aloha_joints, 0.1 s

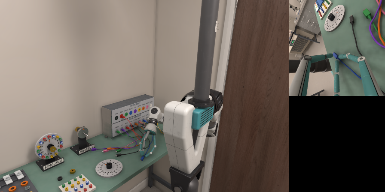R joints 10 46 -14 93 -85 95 -94, 372 -178 21, -24 70 -67, 22 -63 -74, 20, tips 0 -22 199, 12 6 199, -12 7 199. Torso joints 400. Base. Camera -272 614 716, 61 -74 -29, -77 -64 2
[0.174, 0.809, -0.252, 1.632, -1.491, 1.664, -1.635, 0.11, 0.000, -0.022, 0.199, 0.012, 0.006, 0.199, -0.012, 0.007, 0.199, 0.400, 0.000, 0.000, 0.000]

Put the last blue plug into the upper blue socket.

[0.167, 0.799, -0.262, 1.633, -1.504, 1.650, -1.638, 0.12, 0.000, -0.022, 0.199, 0.012, 0.007, 0.199, -0.012, 0.007, 0.199, 0.400, 0.000, 0.000, 0.000]
